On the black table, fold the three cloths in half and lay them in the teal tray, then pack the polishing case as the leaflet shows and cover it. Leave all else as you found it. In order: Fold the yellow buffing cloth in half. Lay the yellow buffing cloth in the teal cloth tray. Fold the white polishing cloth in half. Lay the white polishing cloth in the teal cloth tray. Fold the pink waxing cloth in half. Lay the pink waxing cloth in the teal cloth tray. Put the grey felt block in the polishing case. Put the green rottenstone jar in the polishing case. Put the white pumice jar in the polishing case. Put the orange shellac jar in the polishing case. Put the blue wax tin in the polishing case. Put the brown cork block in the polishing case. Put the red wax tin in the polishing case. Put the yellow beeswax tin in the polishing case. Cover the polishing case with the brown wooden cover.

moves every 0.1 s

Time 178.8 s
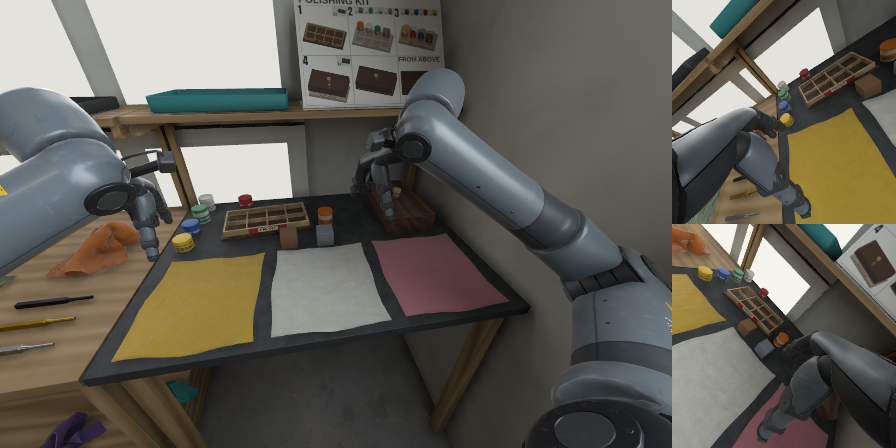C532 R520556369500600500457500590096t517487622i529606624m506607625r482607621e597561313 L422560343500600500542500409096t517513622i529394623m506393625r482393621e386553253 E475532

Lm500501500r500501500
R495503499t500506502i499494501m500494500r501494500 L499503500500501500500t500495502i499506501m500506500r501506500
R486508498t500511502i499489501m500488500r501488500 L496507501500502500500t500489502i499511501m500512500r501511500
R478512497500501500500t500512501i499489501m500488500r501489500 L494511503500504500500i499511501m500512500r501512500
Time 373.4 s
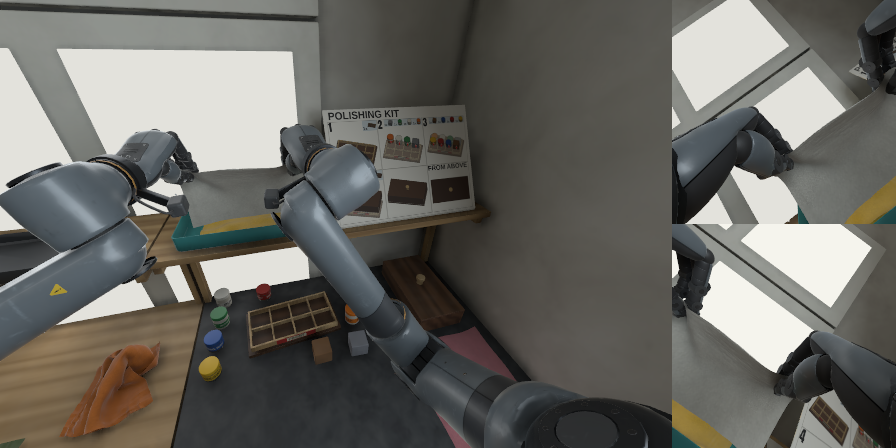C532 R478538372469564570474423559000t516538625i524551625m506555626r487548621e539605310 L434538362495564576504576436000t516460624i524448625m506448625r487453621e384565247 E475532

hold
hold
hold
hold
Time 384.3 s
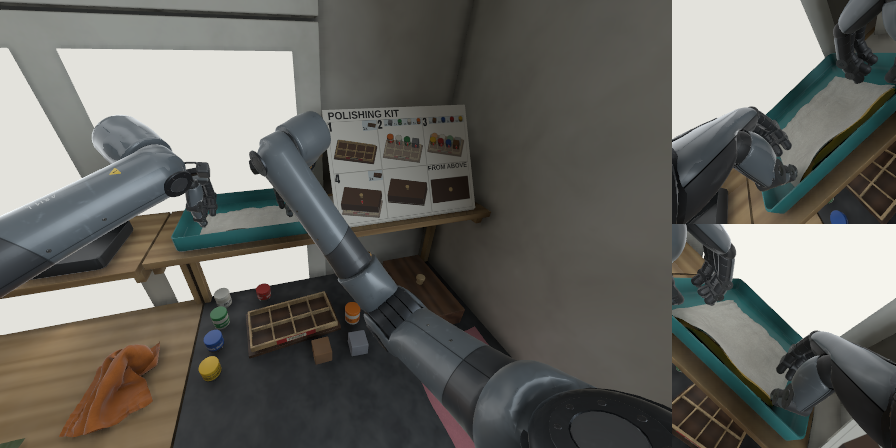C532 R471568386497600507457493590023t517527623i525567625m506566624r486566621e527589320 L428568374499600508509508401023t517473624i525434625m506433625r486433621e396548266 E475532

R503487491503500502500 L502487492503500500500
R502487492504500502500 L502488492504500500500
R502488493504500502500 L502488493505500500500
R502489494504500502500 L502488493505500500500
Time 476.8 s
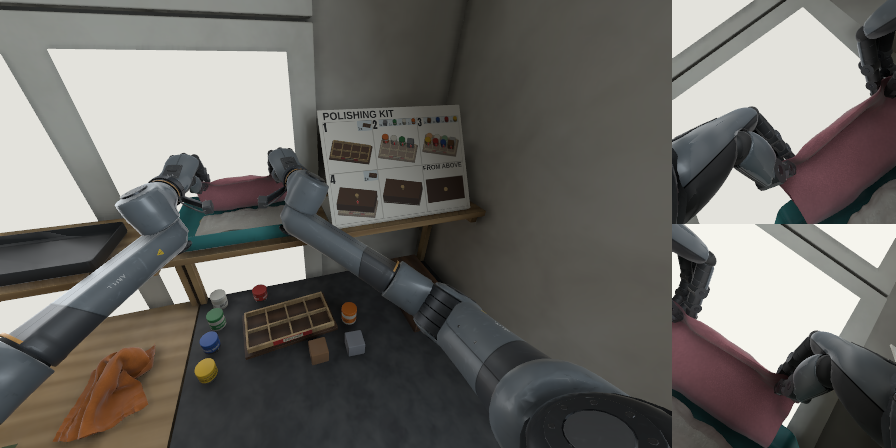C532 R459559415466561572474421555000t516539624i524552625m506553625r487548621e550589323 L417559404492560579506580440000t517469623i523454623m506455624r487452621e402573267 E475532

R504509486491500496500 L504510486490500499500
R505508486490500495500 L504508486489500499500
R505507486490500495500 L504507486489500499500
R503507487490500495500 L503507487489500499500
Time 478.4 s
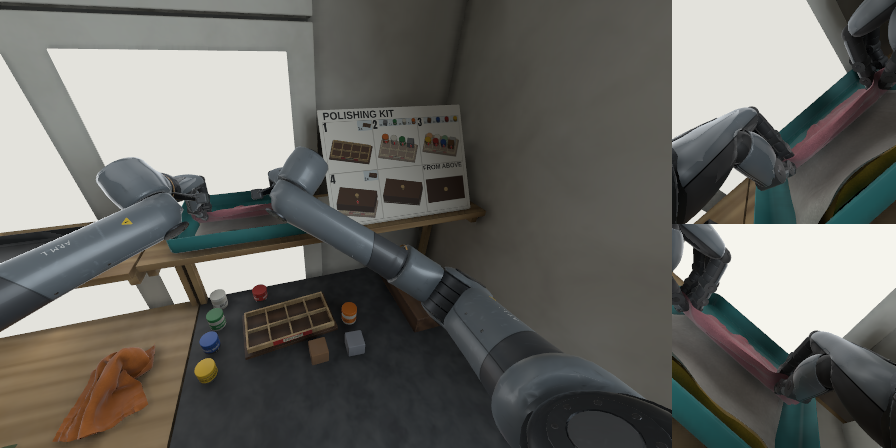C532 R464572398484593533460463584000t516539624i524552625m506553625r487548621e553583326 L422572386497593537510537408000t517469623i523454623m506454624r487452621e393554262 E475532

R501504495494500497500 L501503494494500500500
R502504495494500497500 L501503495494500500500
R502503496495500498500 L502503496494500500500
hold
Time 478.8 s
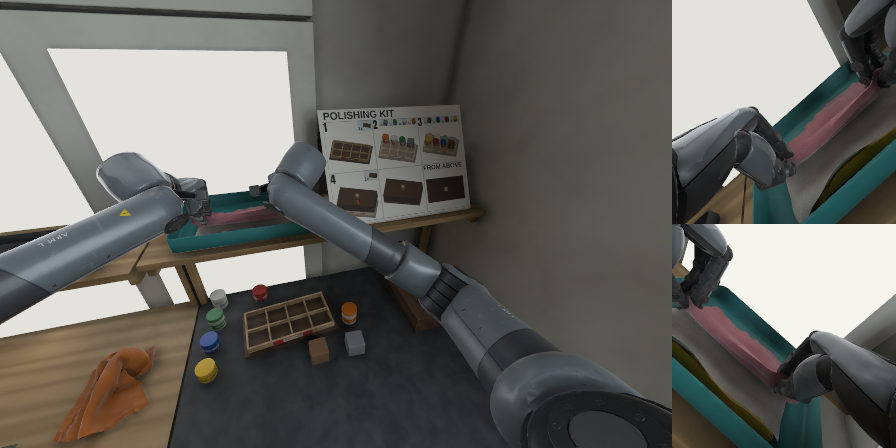C532 R465574395488596525459472587000t516539624i524552625m506553625r487548621e552581327 L423574384497596528510529405000t517469623i523454623m506454624r487452621e394552263 E475532

hold
hold
hold
R501500498499500499500 L500500498499501499500
R502500496498500498500 L501500496498501499500
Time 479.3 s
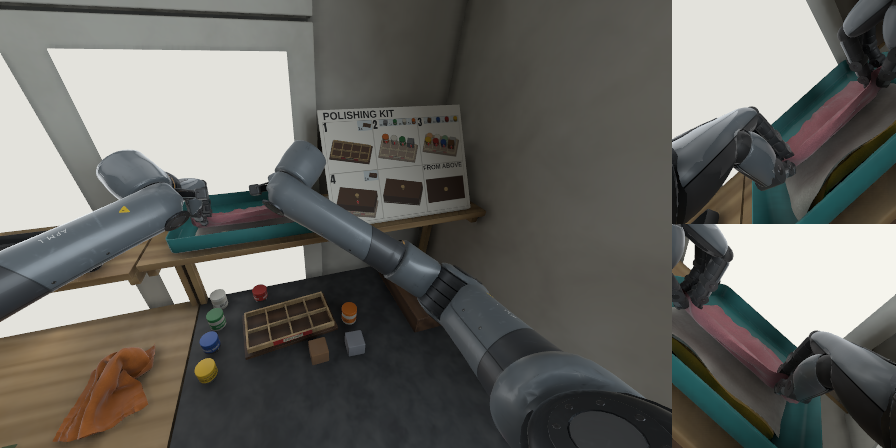C532 R465574395489596524459474587000t516539624i524552625m506553625r487548621e551581327 L423574383498596527509527404000t517469623i523454623m506454624r487452621e394552263 E475532

R502500495497500498500 L501500495497500500500
R502500495497500498500 L501500495496500500500
R502500495497500498500 L501500495496500500500
R502500496497499499500 L501500496497500500500
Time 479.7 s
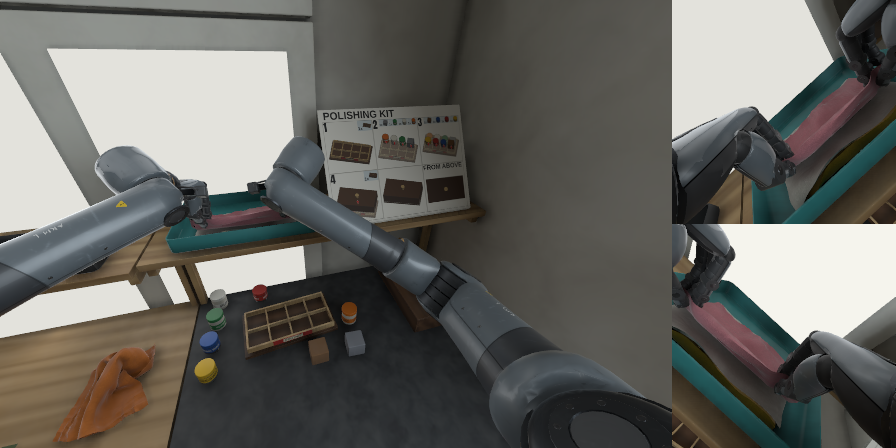C532 R466574393491598520458478588000t516539624i524552625m506553625r487548621e551580327 L423574381498598522509522403000t517469623i523454623m506454624r487452621e394551263 E475532

hold
hold
hold
Rt504526489i499485494m500493496r500501500 Lt502479493i499510495m500504497r500498500
Rt502512495i500497498m500501498r499508500 Lt501488497i500498500m500494500r499492500
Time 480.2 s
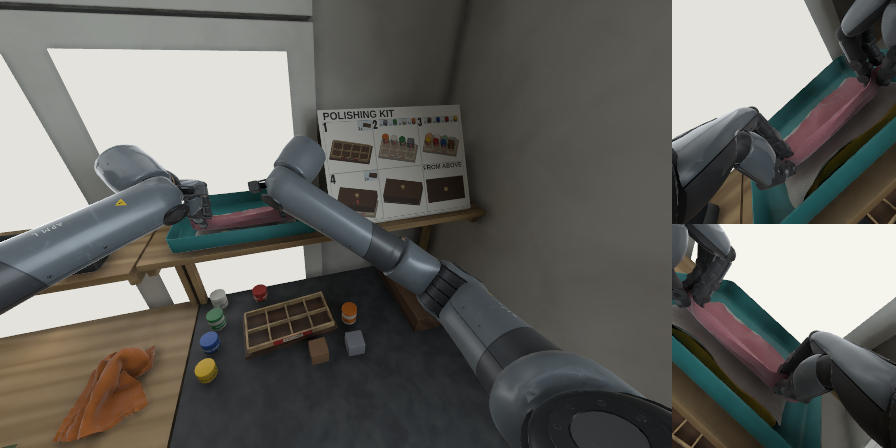C532 R466574392491598519457479588000t516539624i524552625m506553625r487549621e551580327 L424574381498598521509521403000t517468623i523453624m506453624r487451621e394550263 E475532

Rt501494498i501510499m500510499r499515500 Lt500501500i501485501m500484500r499485500
Rt501488500i501514500m500512500r499516500 Lt500506501i502482501r498482501
Rt501485500i501514499m500512500 Lt499509502i502483500m500486500r499489500
Rt500491501i501507500m500506501 Lt500505501i501492500m500492500
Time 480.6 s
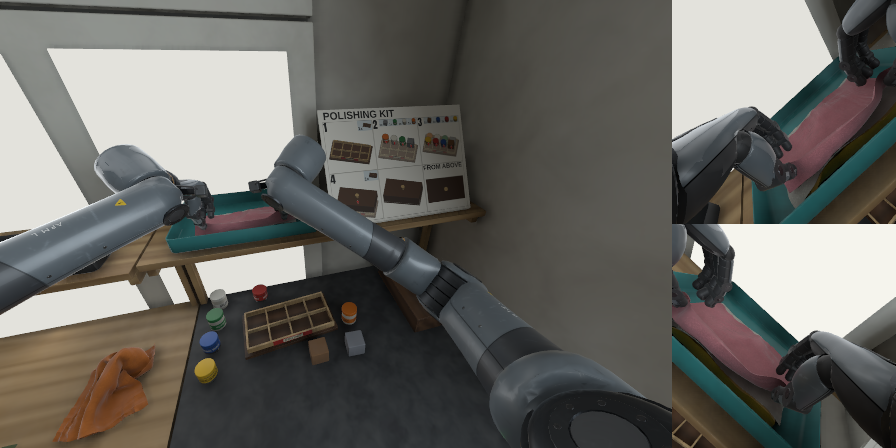C532 R466574392491598519457479588022t517528623i525566625m506566624r486565621e551580327 L423574381498598521509521403021t517473624i525434625m506435624r486434621e394550263 E475532

Rt500497500m500502500r500502500 Lm500496500
hold
Rt500501500m500499500
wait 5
R500500498497501498500 L501499498496500499500
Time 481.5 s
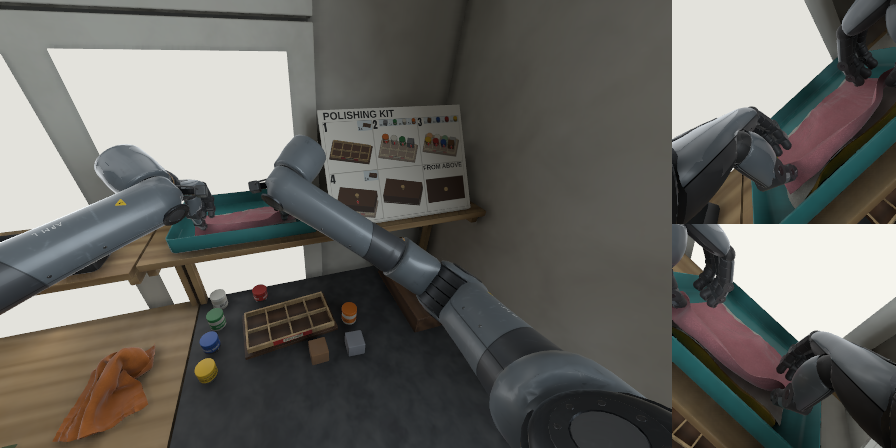C532 R466574392491598519457479588023t517527624i525567625m506567625r486567621e551580327 L424574381498598521509521403023t517473624i525433625m506433624r486434621e394550263 E475532

R501500497493501497500 L501499497492500499500
R501499496492500496500 L502498496491500499500e506488505
R501498495492500496500 L503498495491500499500
R502497493494500497500 L503497494493500499500
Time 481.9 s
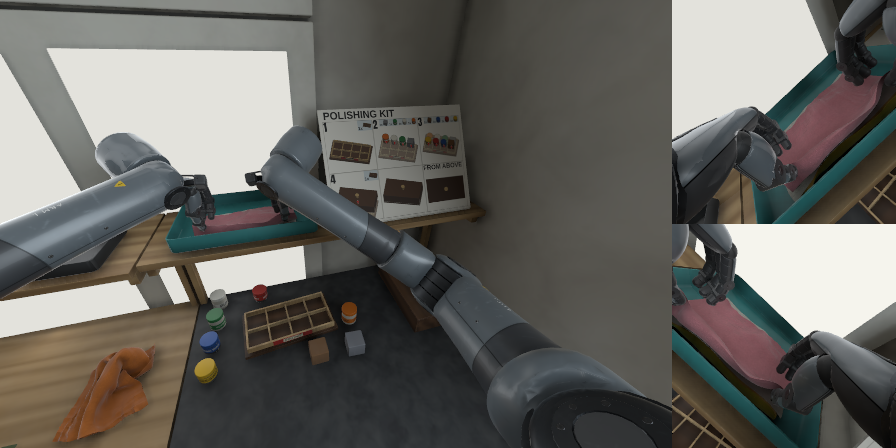C532 R467574390497600508457491590023t517527624i525567625m506566625r486567621e548577329 L424574378500600509510509401023t517473624i525433625m506433624r486434621e397546265 E475532

R502496493497500498500 L503496493496500500500
R502492493 L502491492
R502488493499501500500 L502487492
R502486491500501501500 L502486492501500500500
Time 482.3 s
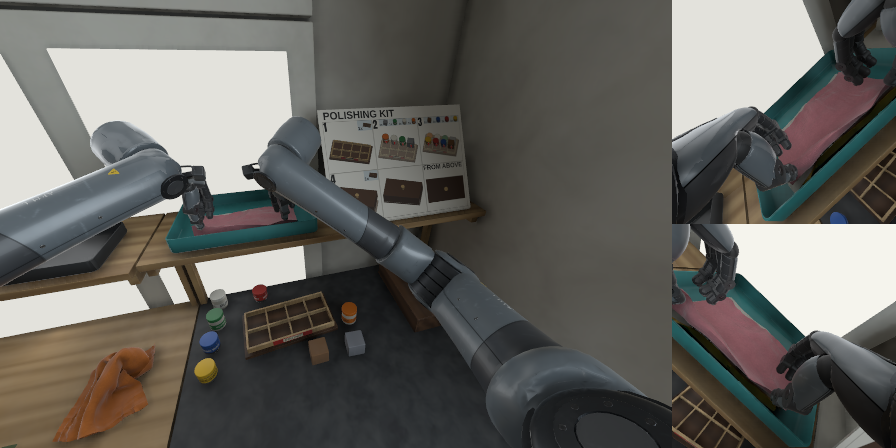C532 R468571387498600505457495590023t517527624i525567625m506566625r486567621e547576329 L425571375500600505510505401023t517473624i525433625m506433624r486434621e396544265 E475532

R503487490501500501500 L503488491
R503488490503500501500 L503488490503500500500
R503488490504500501500 L503488489504500500500
R503488490504500502500 L502488490504500500500
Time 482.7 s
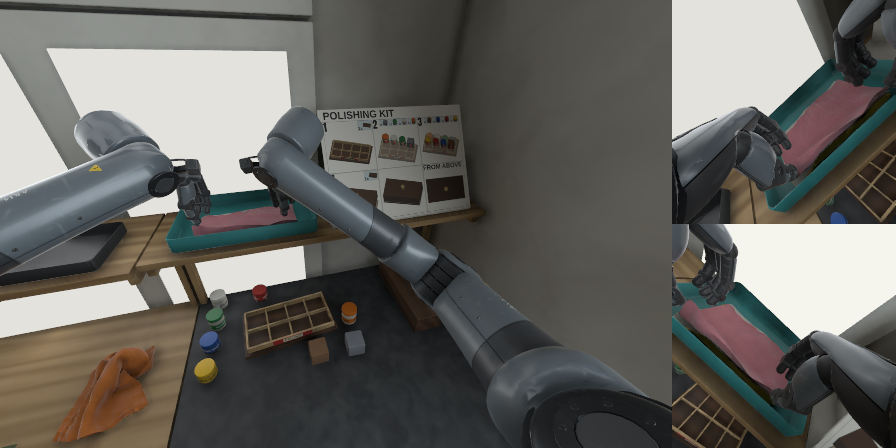C532 R469566383496600509458491590023t517527624i525567625m506567625r486567621e548576329 L426566371499600509510509401023t517473624i525433625m506433624r486434621e393543261 E475532

R502488491504500502500 L502487491505500500500
R502488493504500502500 L502488493505500501500
R502488494504500502500 L502489494505500501500
R502489494505500502500e507498500 L502489494505500500500
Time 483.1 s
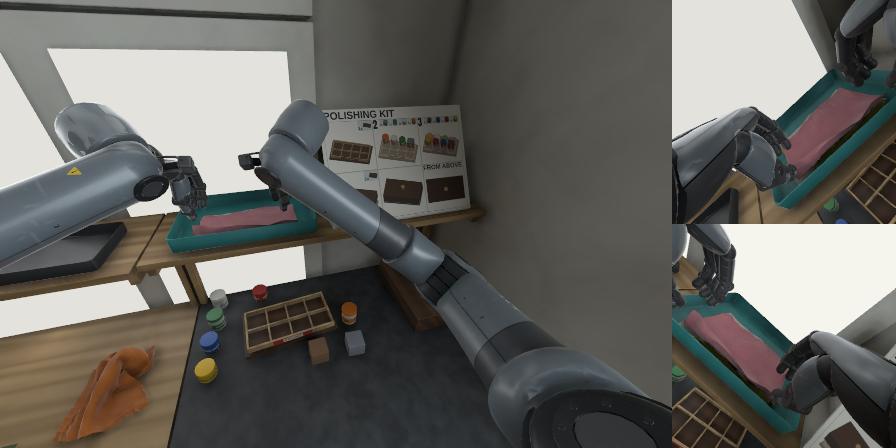C532 R470560380493599515458484589023t517527624i525567625m506567625r486567621e550576329 L427560368498599517510517402023t517473624i525433625m506433624r486434621e390543258 E475532

R502490495505500502500 L502490494505500500500
R501490495504500502500 L501490495504500500500
R501491496503500502500 L501491497504500500500
hold
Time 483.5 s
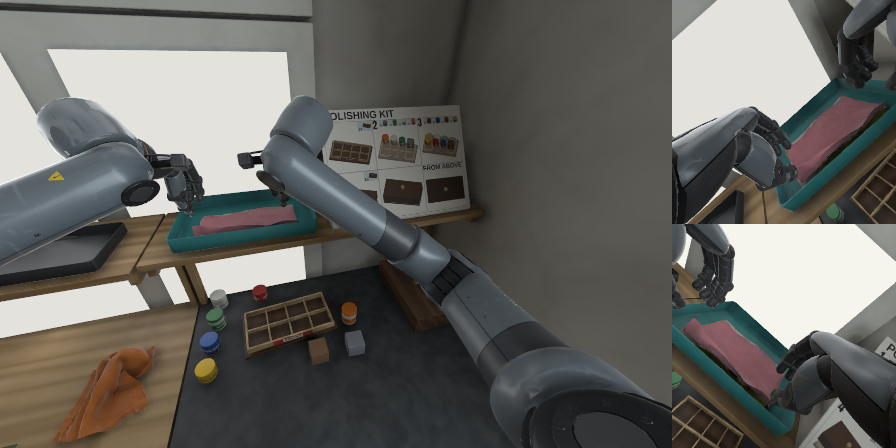C532 R470556378490597521459477588023t517527624i525567625m506567625r486567621e552576329 L428556367499597523510523403023t517473624i525433625m506433624r486434621e388543255 E475532

hold
R500500501 L500500500
hold
R500499498t500497500i500502500m500503500r500503500 L499500498t500503500i500497500m500497500r500497500
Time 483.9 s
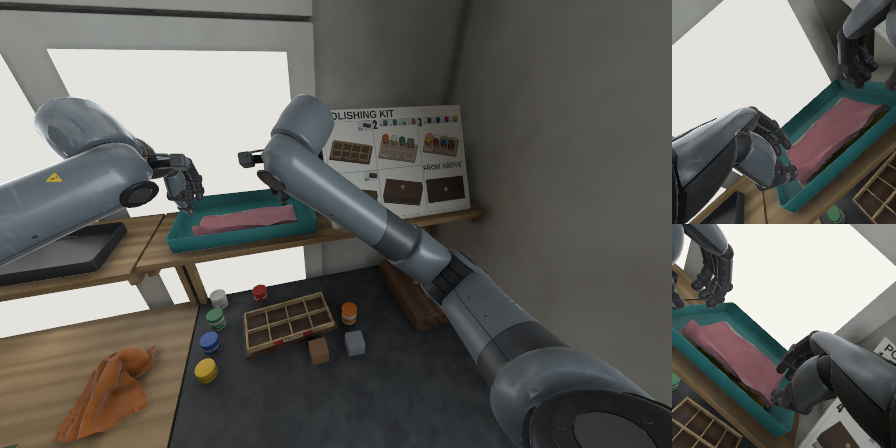C532 R470556378490597521459476588023t517527624i525567625m506567625r486567621e552575329 L428556366499597524510524403023t517473624i525433625m506433624r486434621e388543255 E475532

R503500491501499500500t500492500i501508500m500508500r499508500 L499500491t500509500i501492500m500492500r499491500
R506500483t500487500i501513500m500513500r499513500 L498500483500500501500t500514500i501487500m500487500r499486500
R508500478t500483500i502516500m500516500r499515500 L498500477t500517500i501484500m500484500r499484500
R508500476t500483500i501516500m500516500r499514500 L497500474t500516500i501485500m500484500r499486500e488497478
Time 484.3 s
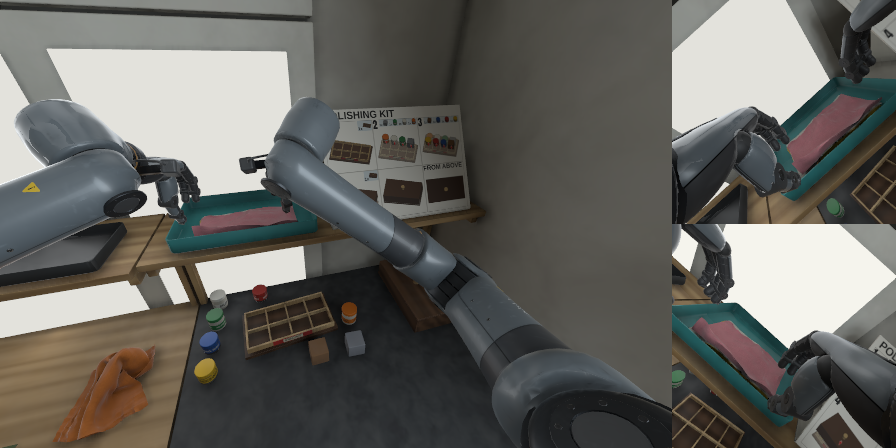C532 R472556372490597522458475587049t517514624i527580625m506580625r484580621e554577328 L427556360498597524510524403050t517486624i527420625m506420624r484419621e385543250 E475532

R508500475i501510500r499511500 L496501473i501490500r499490500
R509501475 L495502472
R509502476 L494503472
R508503478e513499499 L492503472
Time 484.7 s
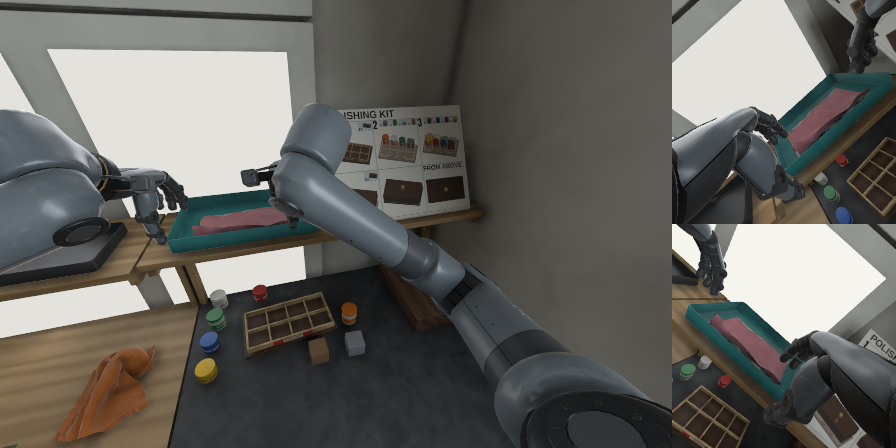C532 R476557362490597523458475587070t517503624i527590625m506590625r484590621e557581327 L425557349497597524510524404070t517497624i528410625m506410624r484410621e380542239 E475532

R508503481e518493500 L490503472
R509505483e515498498 L489505472
R508508484 L488508471
R507511485499499500500 L486512471
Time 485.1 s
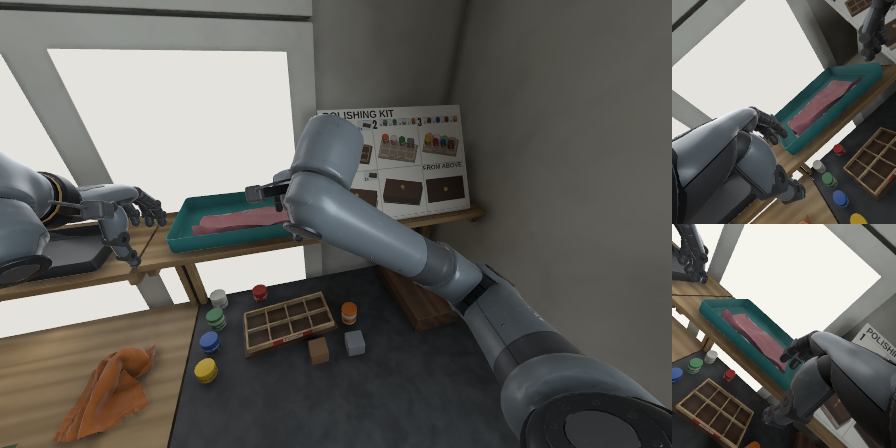C532 R480559355490597523458475587071t517503624i527590625m506590625r484591621e563580326 L420559336497597524510524403071t517497624i528410625m506410624r484410621e377542225 E475532

R507515486 L484515471
R507518487 L483518471499501500500
R506521488 L483521472
R505523489499500499500 L483523473
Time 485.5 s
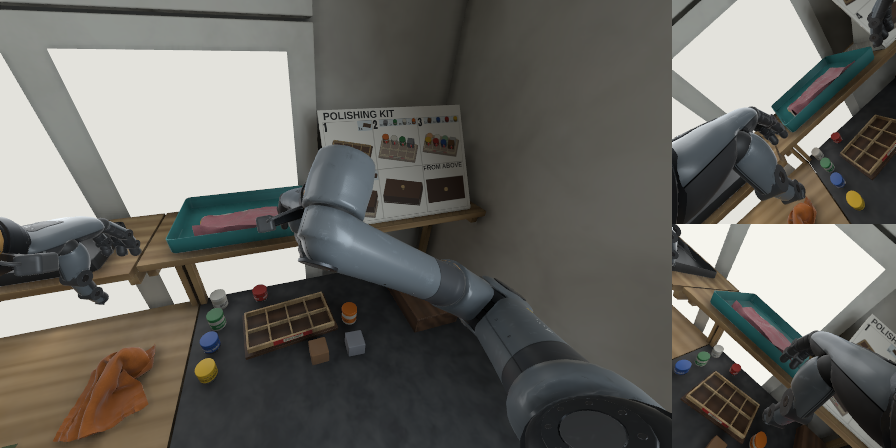C532 R482567349489597522458476587071t517503624i527590625m506590625r484591621e568585322 L413567324498597524509524403071t517497624i528410625m506410624r484410621e377539207 E475532

R505525491 L482525475499500500500
R504526493 L482525478
R503526495 L482525481
R503525497499500500500 L483524483499500500500
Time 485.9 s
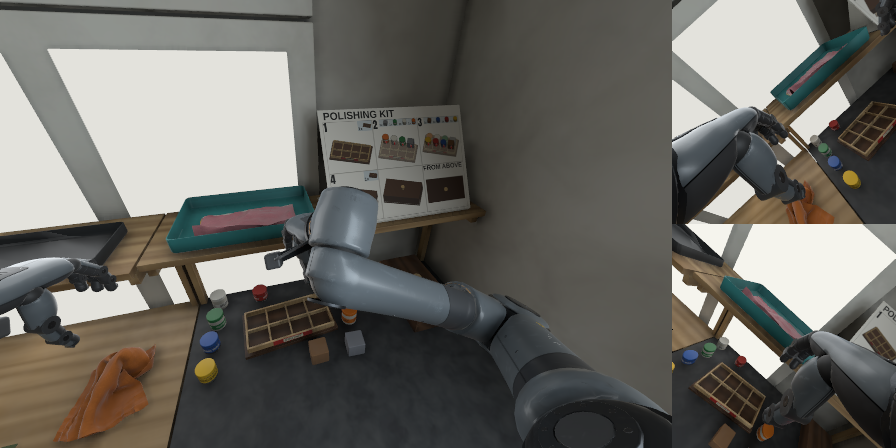C532 R484578346490597521458477587071t517503624i527590625m506590625r484591621e574591317 L405578314498597523509523403071t517497624i528410625m506410624r484410621e381533193 E475532

R503525497e510514486 L483524484
R504526498e510514484 L484525485
R504527499 L485525486499500500500
R504527499499500499500 L486525487
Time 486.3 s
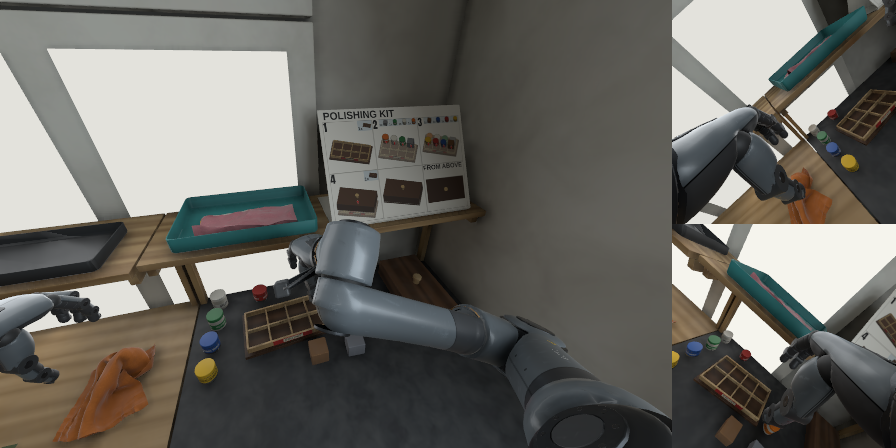C532 R486589345490597520457477588071t517503624i527590625m506590625r484591621e579596310 L398588308498598522509522403071t517497624i528410625m506410624r484410621e385529186 E475532

R504527500 L487525489
R504527501 L487525490
R504526501500499500500 L488524491499500500500
R504525501 L490522492
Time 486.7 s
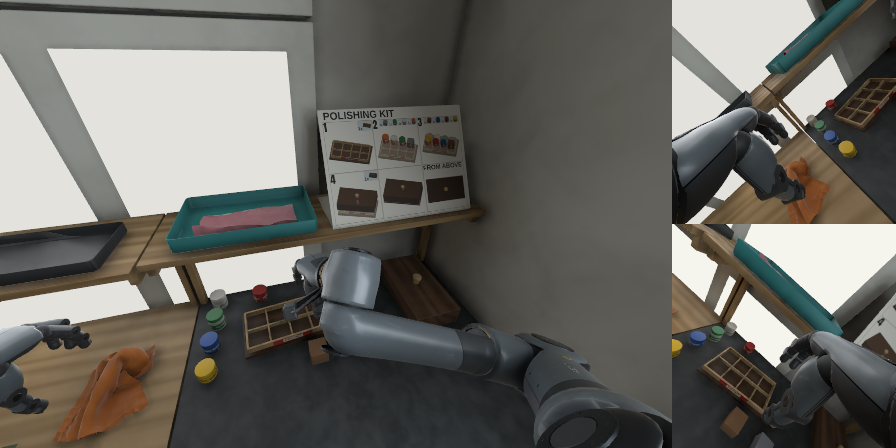C532 R487600345491598520457478588071t517503624i527590625m506590625r484591621e584599304 L393599303498598521509521403071t517497624i528410625m506410624r484410621e386529184 E475532

R504523501 L491520493
R503519501 L492518495
R502511500 L496511497
R500504500
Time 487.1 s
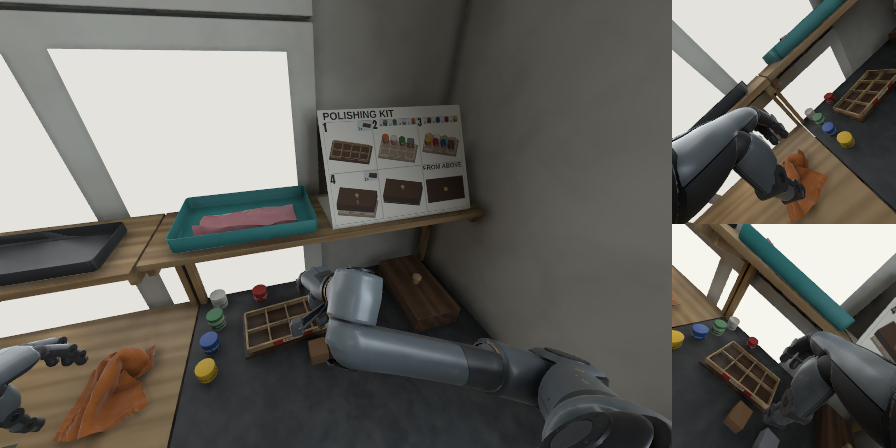C532 R489608346491598520457478587071t517503624i527590625m506590625r484591621e588601300 L390606301498598521509521403071t517497624i528410625m506410624r484410621e385530185 E475532

L500500500
hold
B500500499
B500500489
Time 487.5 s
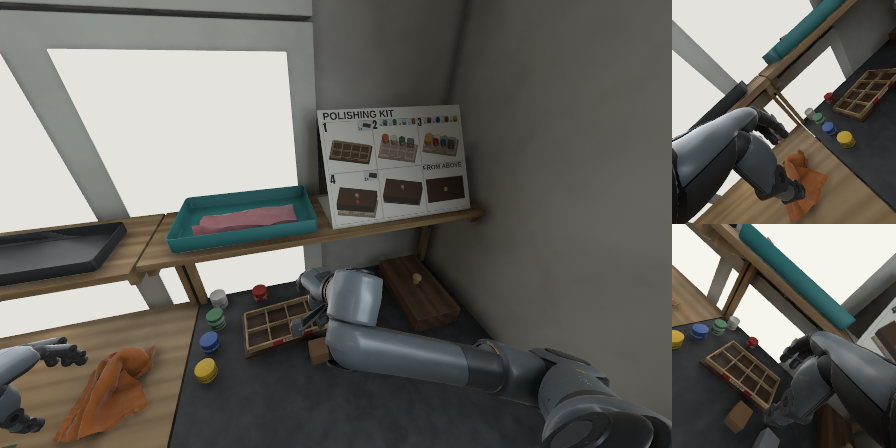C532 R488609346491598520457478587071t517503624i527590625m506590625r484591621e587601300 L390606301498598521509521403071t517497624i528410625m506410624r484410621e385530184 E475532

B500500472
R502500500 L501500501 B500500453
B500500441
L503499502 B500500438
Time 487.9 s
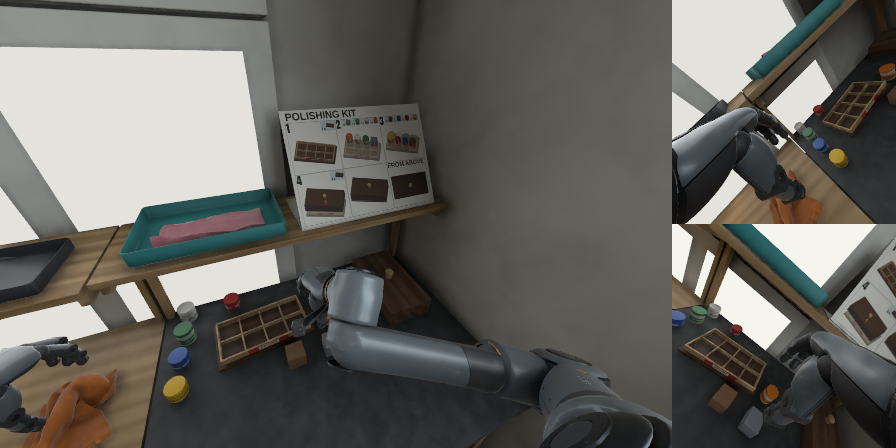C532 R489608346491598520457478587071t517503624i527590625m506590625r484591621e586601301 L390606301498598521509521403071t517497624i528410625m506410624r484410621e386530182 E475532

R501500501 B500500443
B500500455
B500500473
L498500498
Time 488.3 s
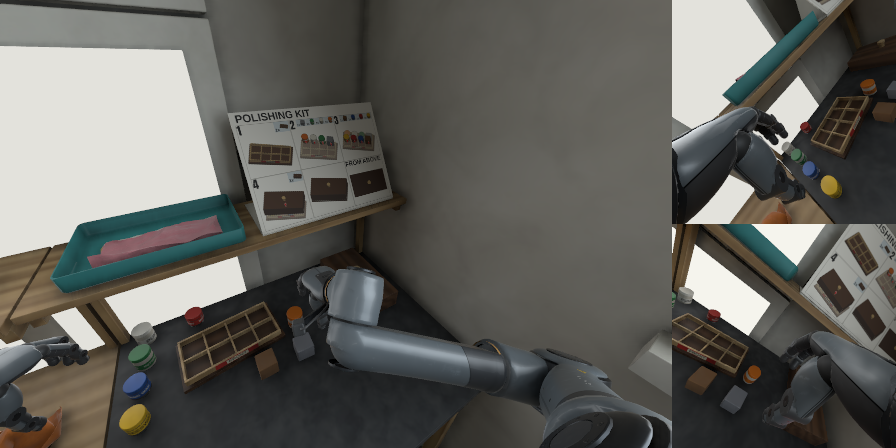C532 R489609346490598519457478587071t517503624i527590625m506590625r484591621e587601299 L390606301498598521509521403071t517497624i528410625m506410624r484410621e385530184 E475532

R498500499 L498500498
hold
hold
hold
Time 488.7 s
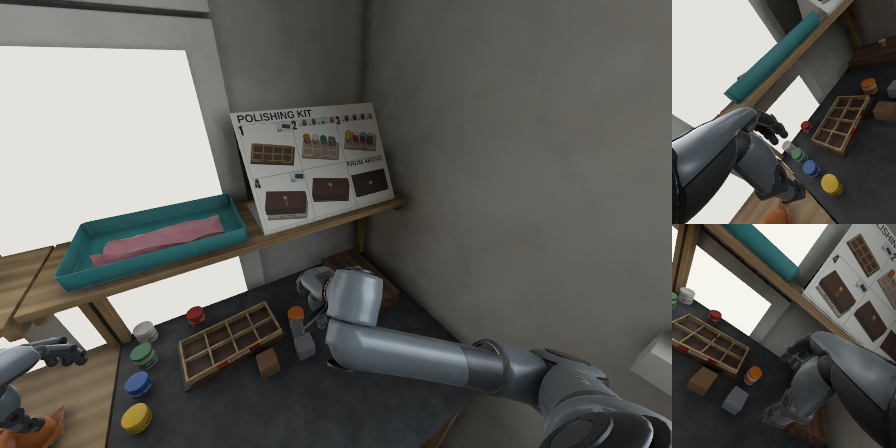C532 R489609346491598520457478587071t517503624i527590625m506590625r484591621e588601300 L390606301498598521509521403071t517497624i528410625m506410624r484410621e385530185 E475532

hold
R500501500 L500501500
R500505500e500505500 L500505500e500505500
R500511500e500512500 L500511500e500512500
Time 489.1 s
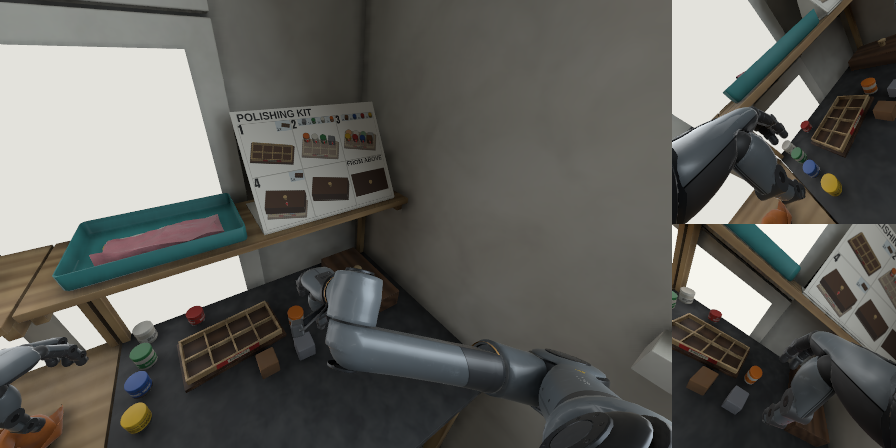C532 R488609346491598520457478587071t517503624i527590625m506590625r484591621e588600299 L390606301498598521509521403071t517497624i528410625m506410624r484410621e385529185 E475532

R500518500e500518500 L500518500e500518500
R500523500e501521499 L500523500e499521500
R500526500e501522498 L500526500e499524501
R500525500e501522498 L500525500e499523501
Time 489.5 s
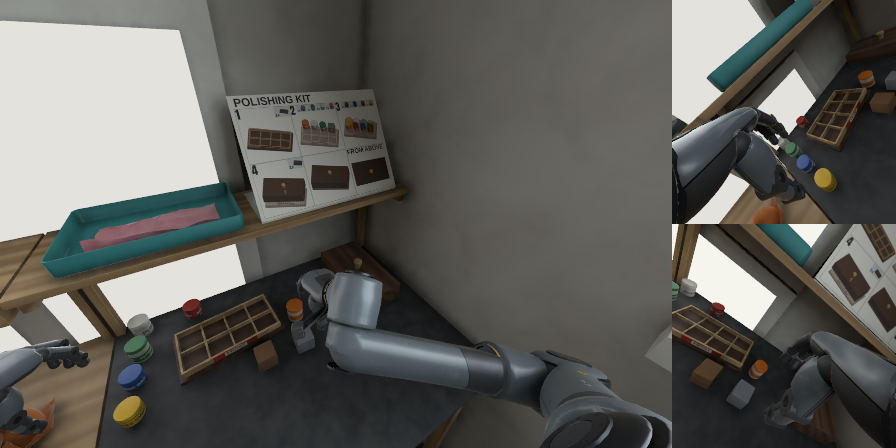C532 R489610346491598520457478587071t517503624i527590625m506590625r484591621e588600299 L390608301498598521509521403071t517497624i528410625m506410624r484410621e385530185 E475532

R500522500e500521499 L500522500e500521500
R500520500e500521500 L500521499e500520500
R500518500e500520501 L500518500e501520499
R500520500e500521500 L500520500e500521500
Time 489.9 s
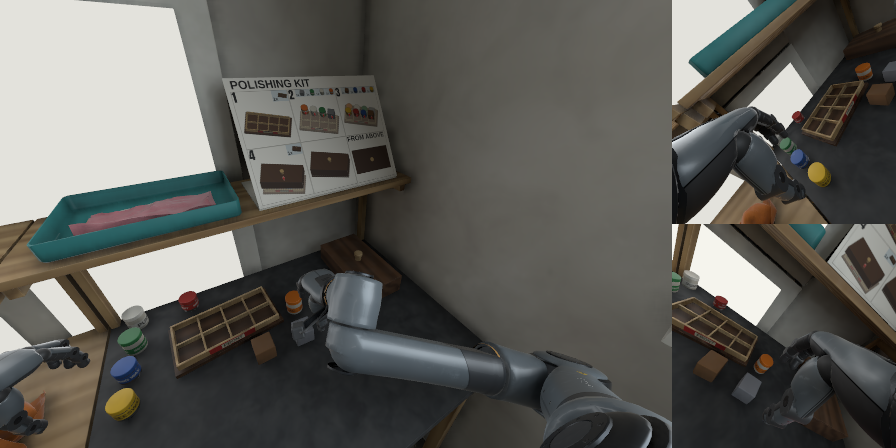C532 R488610346491598520457478587071t517503624i527590625m506590625r484591621e588600299 L390608301498598521509521403071t517497624i528410625m506410624r484410621e385530185 E475532

R500520500e500521500 L500520500e500521500
R500520500e500520500 L500520500e500520500
R500519500e500520501 L500519500e500519500
R500520500e500520500 L500521499e500520500
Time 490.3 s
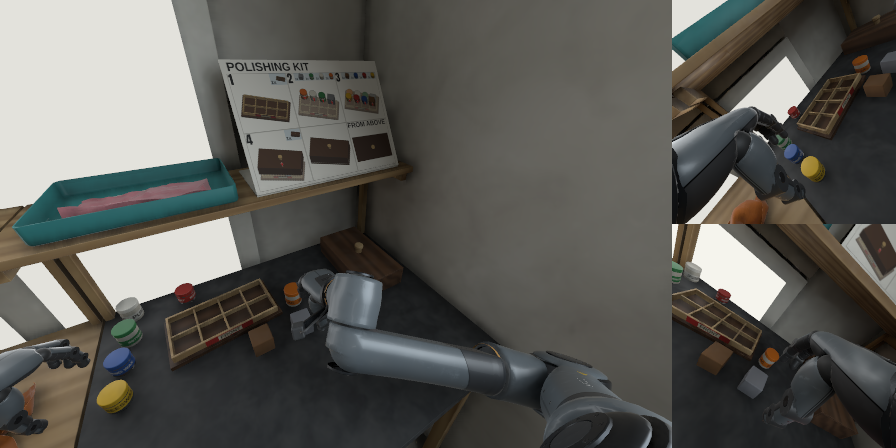C532 R489610346491598520457478587071t517503624i527590625m506590625r484591621e588600299 L390608301498598521509521403071t517497624i528410625m506410624r484410621e385530185 E475532

R500519499e500520500 L500519500e500520500
R500517499e500519501 L501516501e501519499
R500513500e499519503 L501513500e502517498
R500507501e499512503 L500508499e502509498
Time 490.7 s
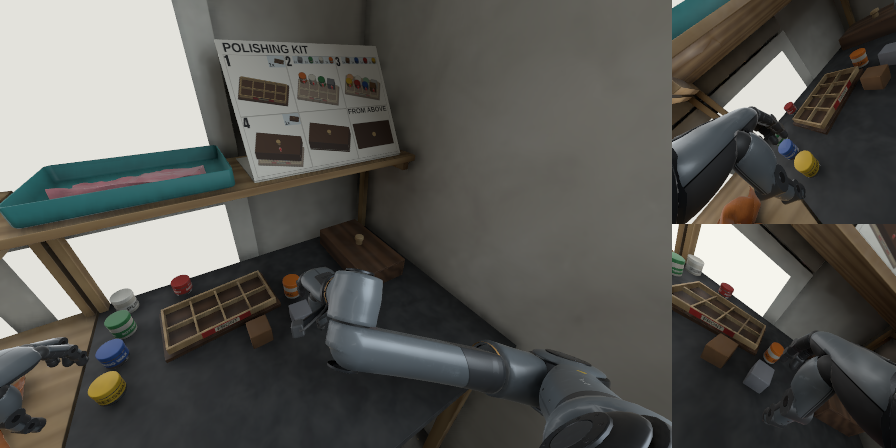C532 R488609346490598520457478587071t517503624i527590625m506590625r484591621e588600299 L390606301498598521509521403071t517497624i528410625m506410624r484410621e385530185 E475532

hold
L500500500
hold
hold
hold
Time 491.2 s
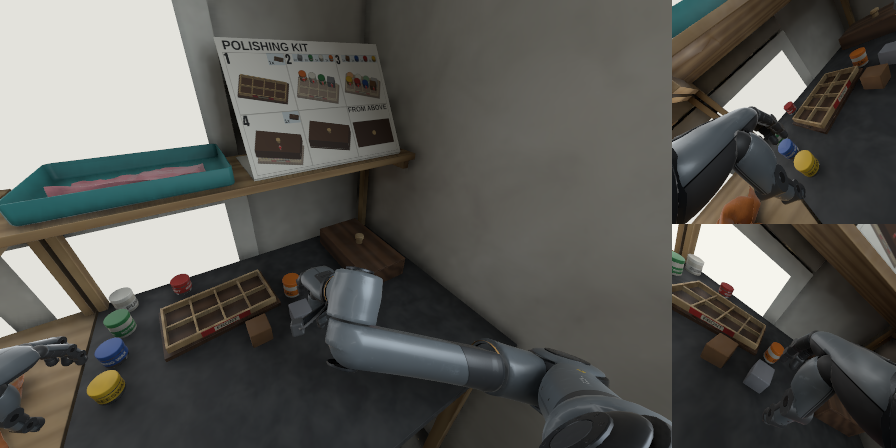C532 R488608346491598520457478587071t517503624i527590625m506590625r484591621e588601300 L390606301498598521509521403071t517497624i528410625m506410624r484410621e385530185 E475532

E510502
E535507
E566514
E590519
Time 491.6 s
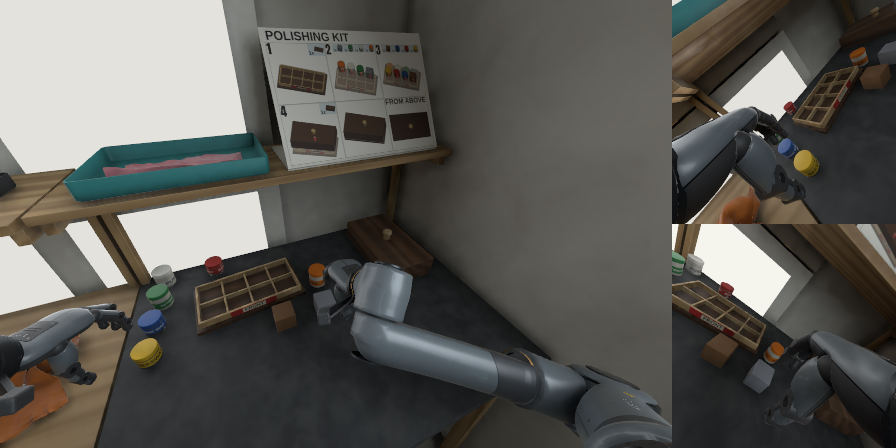C534 R508608347494598521472478593071t517503624i527590625m506590625r484591621e598600285 L403605319501598521493521403071t517497624i528410625m506410624r484410621e379529205 E484534

E595520
E577517
hold
R500500499
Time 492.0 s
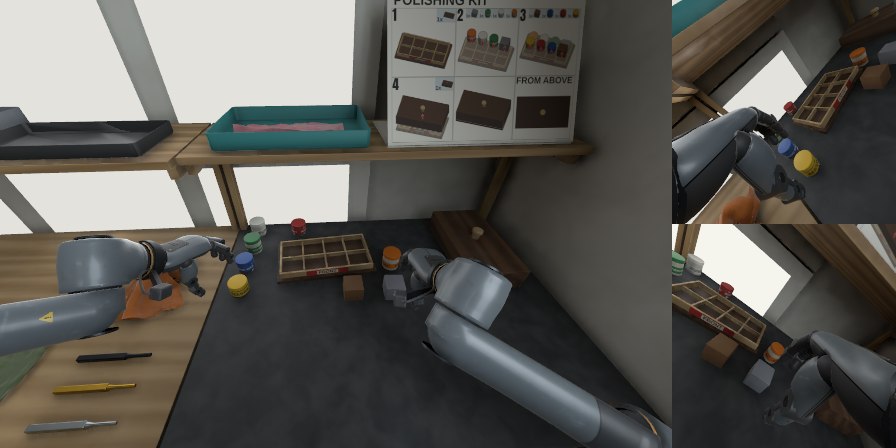C538 R544606340501598522501478598071t517503624i527590625m506590625r484591621e611599253 L436604345508598520463521409071t517497624i528410625m506410624r484410621e378528244 E502538

hold
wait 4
Ri500501500
Rt500498500i500504500m500502500r500496499
Rt500492500i501508500m500507500r502479493
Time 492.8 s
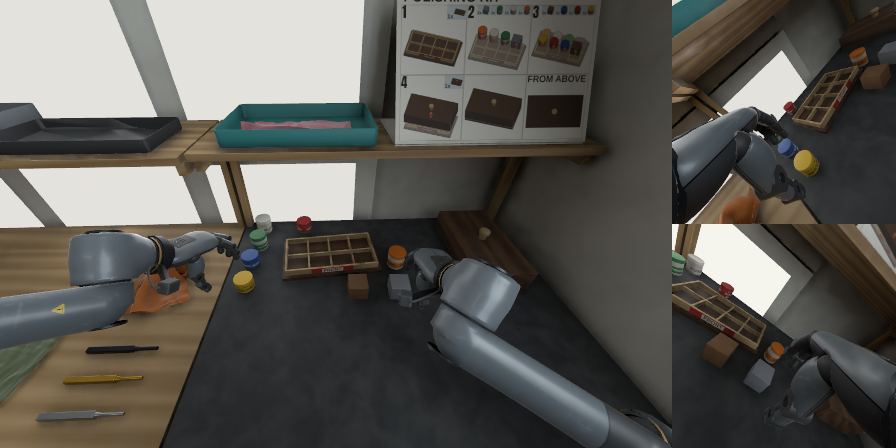C538 R545606339501598522503478598074t516501624i528593625m506592625r484587621e611598252 L437604346508598520462521410071t517497624i528410625m506410624r484410621e378528245 E503538

Rt500487499i501513499m500512500r503457475
Rt501488498i501509499m500514500r503457453
Ri501505499r501476458
Ri500503499r500493474
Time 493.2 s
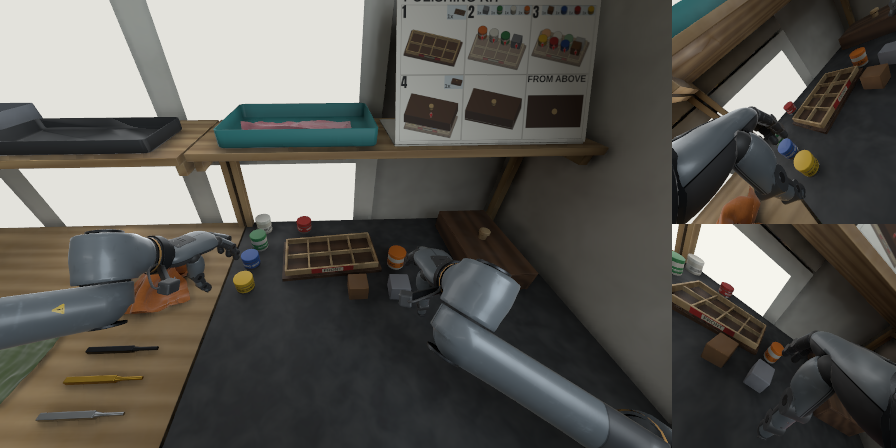C538 R545606339501598522503478598096t517488622i529604624m506606625r487541573e611598252 L437604346508598520462521410071t517497624i528410625m506410624r484410621e378528245 E503538

Rr500499491
Rt500499500r500500496
Ri500501500
hold
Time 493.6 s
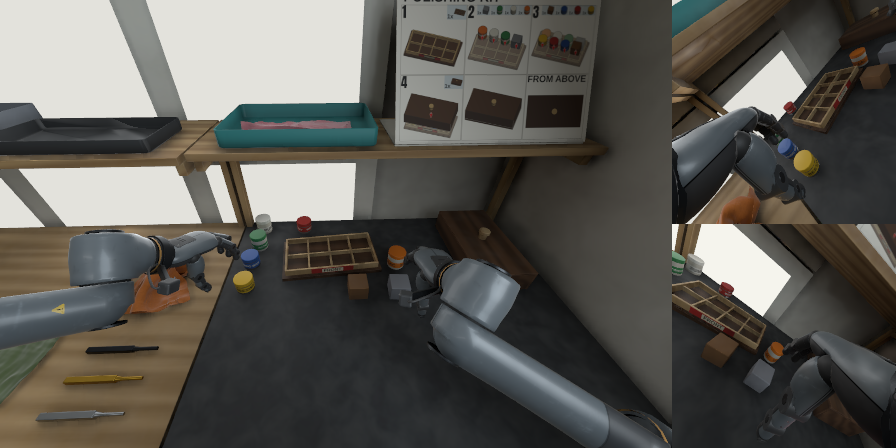C538 R545606339501598522503478598096t517487622i529607623m506607625r487540567e611598252 L437604346508598520462521410071t517497624i528410625m506410624r484410621e378528245 E503538

hold
Lt500501500i500499500
Lt500504500i501494500m500497500r501508499
Lt500510500i501492501m500491501r503532488
Lt500513498i501487499m500487500r504547465
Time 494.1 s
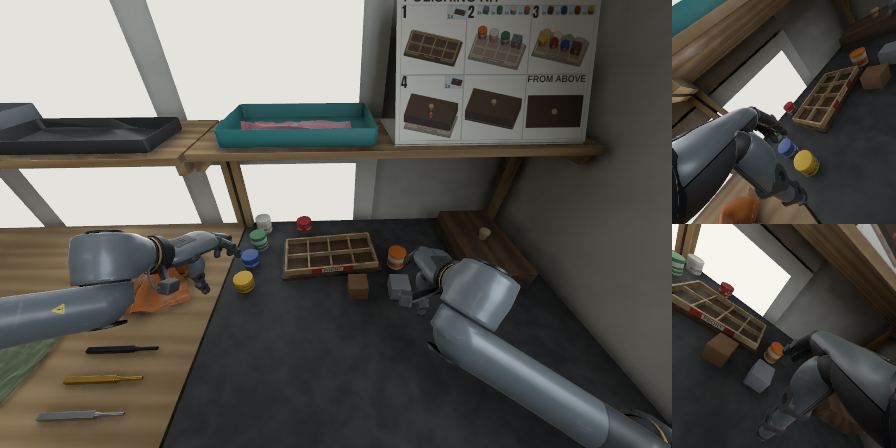C538 R545606339501598522503478598096t517487622i529606623m506607625r487540567e611598252 L437604346508598520462521410086t517505624i528402625m506403625r486434614e378528245 E503538

Lt500511498i501493499m500487500r502537451
Li501494498r501516465
hold
Lr500501494
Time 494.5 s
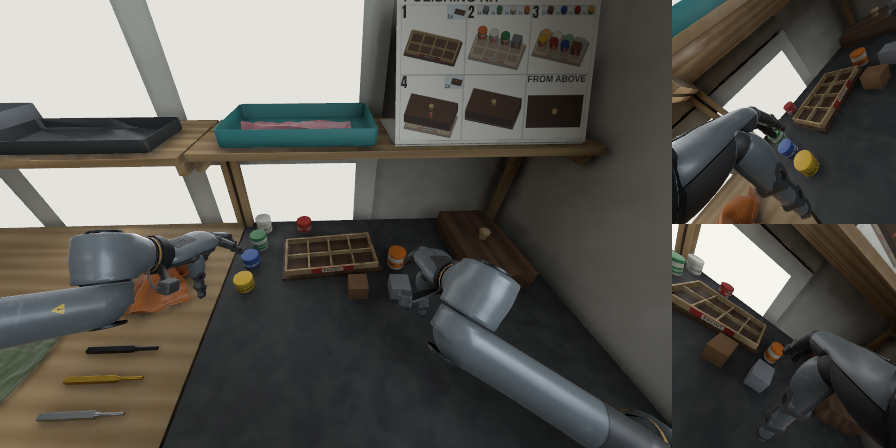C538 R545606339501598522503478598096t517487622i529606623m506607625r487540567e611598252 L437604346508598520462521410096t517513622i529394623m506393625r487460571e378528245 E503538

Rt500501500 Li500501501m500501500r500500495
R500501502t500506502i499494502m500494500 L501501505t500494502i499511502m500506500
R499501506499500500500t500511502i499489502m500489500 L501503513t500489502i498516502m500512500
R499502509t500514502i499489501m500489500 L501504520500501500500t500488501i499513500m500512500
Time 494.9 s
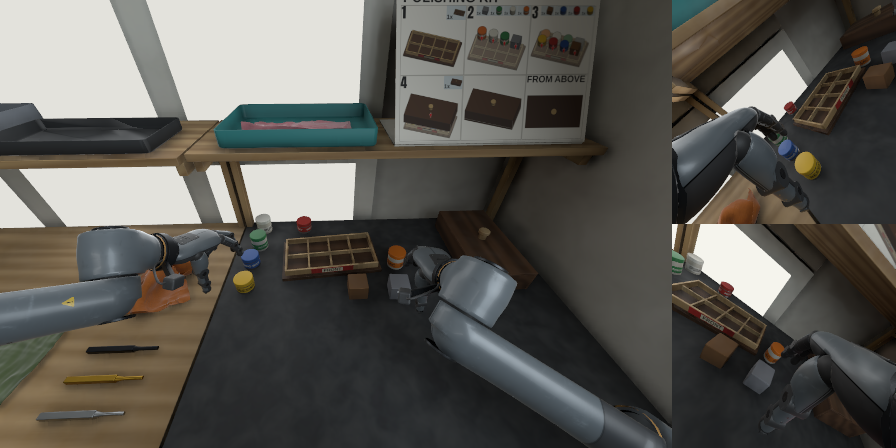C538 R545607341501598521503479598086t517496624i528597626m506598625r487540567e610599253 L437605350508598519462521410084t517505624i528407625m506402625r487460567e377530248 E503538

R498502511498500500500t500511500i499490500m500489500 L501505525t500488500i500503500m500512500
R498503512t499500500i500502500m500499500 L502505528500501500500t500492500i500503500m500505500
R498503512498500500500t500509500i500497500m500495499r500500498 L502506530500501500500m500505500
R498505512498500500500t500503499i500498499r500499500 L502507531500501500500t500496500m500502500
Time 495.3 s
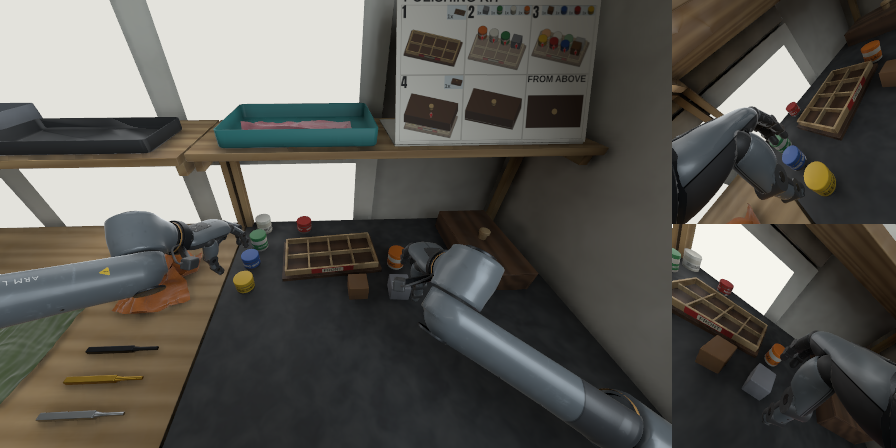C538 R544608346501598518503482598070t517505624i528592626m506591624r487540566e609599257 L438607362509598519460521411067t517495624i527412625m506411625r487460567e377540257 E503538

R499506512498500501500t500501499i500499499m500496500 L502507532501501500500t500488500i500505500m500506499r500500498
R499506512498500501500t500498499i500498499r500500501 L502507534501502500500t500498500i500500499m500502500r500499500
R499506512498500500500 L502507534t500503500i500499500m500499500
R498506512498500500500 L502508534500501501500i500498500r500500501
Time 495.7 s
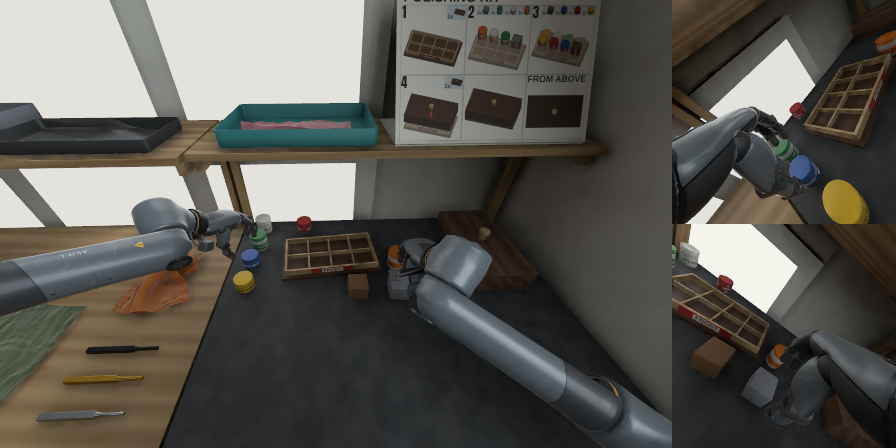C538 R543611351501599515503485599068t517504623i527589624m506589625r487540567e606599261 L439611376509598519458521412063t517492624i527412625m506413625r487459567e379549268 E503538

R498507511498500500500 L502508534500501501500
R499508510498500500500 L502508533500501500500
R500508509498500500500 L501508531499501500500e515508525
R500508508498501500500 L501507529499501501500e516505525
